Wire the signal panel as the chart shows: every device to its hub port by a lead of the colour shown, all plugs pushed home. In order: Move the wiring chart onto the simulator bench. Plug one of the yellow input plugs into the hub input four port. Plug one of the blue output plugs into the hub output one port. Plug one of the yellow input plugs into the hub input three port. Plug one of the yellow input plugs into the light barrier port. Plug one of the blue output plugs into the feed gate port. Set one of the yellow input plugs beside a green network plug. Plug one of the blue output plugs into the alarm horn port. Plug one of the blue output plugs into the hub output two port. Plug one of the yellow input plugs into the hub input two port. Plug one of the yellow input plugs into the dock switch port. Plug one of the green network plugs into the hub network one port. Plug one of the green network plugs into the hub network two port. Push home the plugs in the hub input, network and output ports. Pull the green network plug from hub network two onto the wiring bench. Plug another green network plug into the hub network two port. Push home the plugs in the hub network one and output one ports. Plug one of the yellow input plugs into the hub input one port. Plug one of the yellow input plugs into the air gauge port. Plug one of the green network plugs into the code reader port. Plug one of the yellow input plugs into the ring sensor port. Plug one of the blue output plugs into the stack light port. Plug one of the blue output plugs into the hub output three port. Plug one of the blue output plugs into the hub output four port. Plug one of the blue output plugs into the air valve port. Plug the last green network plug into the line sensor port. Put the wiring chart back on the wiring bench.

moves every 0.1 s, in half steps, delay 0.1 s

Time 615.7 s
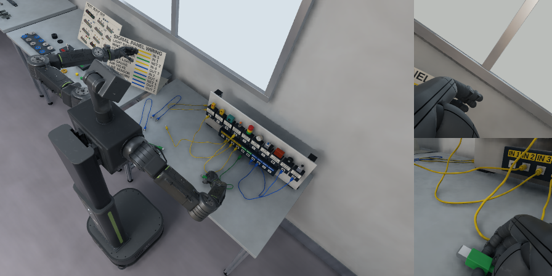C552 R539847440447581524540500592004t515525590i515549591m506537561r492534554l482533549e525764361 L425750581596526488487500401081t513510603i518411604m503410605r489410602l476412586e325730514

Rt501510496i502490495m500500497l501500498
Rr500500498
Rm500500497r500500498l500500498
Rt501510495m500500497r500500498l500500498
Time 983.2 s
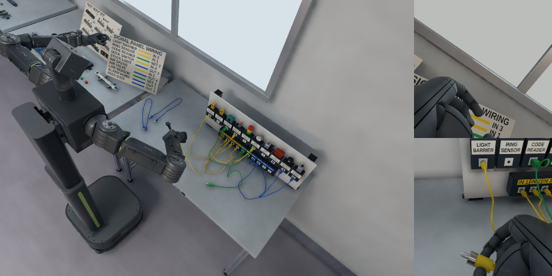C552 R496817491469581550594517531003t514527590i515547592m506538553r491536547l482535542e492746394 L383749606596526487486500401015t514479590i514441592m505463562r491466555l482467550e284723540

R561452475495548518500t502508497i501492496
R562454479495548518500t502509496i501491495
R563462486496548517500t502510495i501490494
R565468498498548518500t501507497i501493496
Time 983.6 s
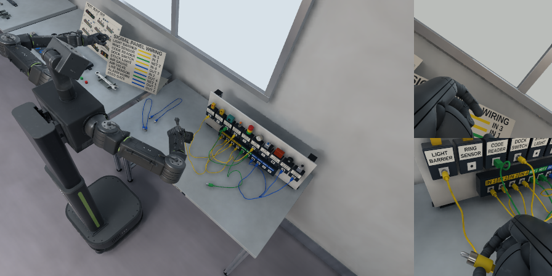C552 R506809488474580555596527506003t514527590i515547592m506538553r491536547l482535542e492743392 L383749606596526487486500401015t514479590i514441592m505463562r491466555l482467550e284723540

R566480510498548518500t501505498i500495497e514496533
R565488522501548518500i500495497e518498546
R566494532501546518500t502507498i502494497
R569500537502548517500t502508497i502492496
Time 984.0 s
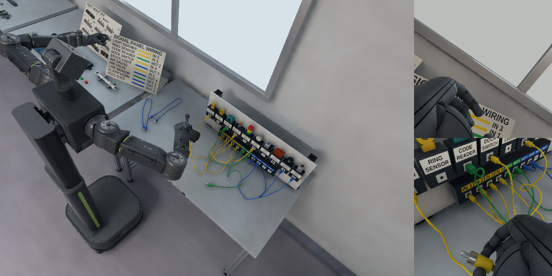C552 R517806489481578560591536482003t514527590i516548592m506538553r491536547l482535542e493742395 L383750606596526487487500401015t514479590i514441592m505463562r491466555l482467550e284723540

R569502540502548517500t502509496i501491495
R567504542505548517500t502510496
R567504542505548517500t502511495i501490494
R567506542506548516500
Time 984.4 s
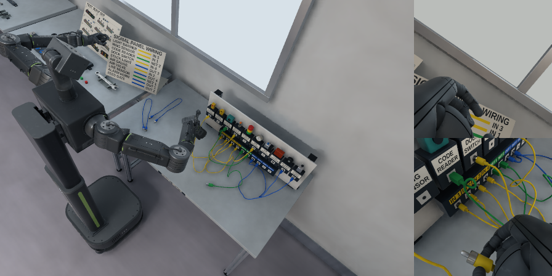C552 R527807496489576565580545461003t515527590i515547592m506538553r491536547l482535542e496743405 L383750606596526487487500401015t514479590i514441592m505463562r491466555l482467550e284723540

R566508543508546515500
R562510544508544512500
R556514544505532509500
R552516545e499512576
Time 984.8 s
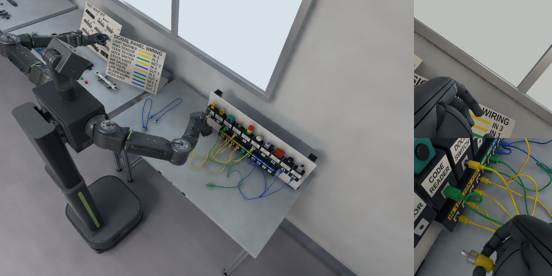C552 R538808503498573569565553445003t515527590i515547592m506538553r491536547l482535542e497746415 L383749606596526487487500401015t514479590i514441592m505463562r491466555l482467550e284723540

R546520545
R542522543
R535520539
R527516530
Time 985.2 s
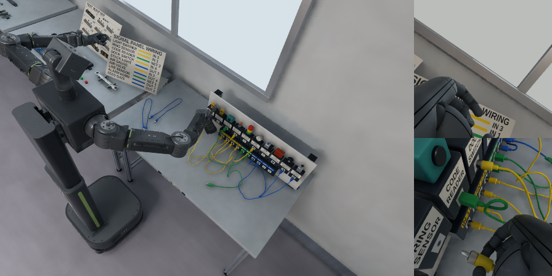C552 R545811510501572569560555442003t515527590i515547592m506538553r491536547l482535542e497748426 L383750606596526487487500401015t514479590i514441592m505463562r491466555l482467550e284723540

R516510518
hold
Rt501508497i502491495
R501500499t500505498i501494497
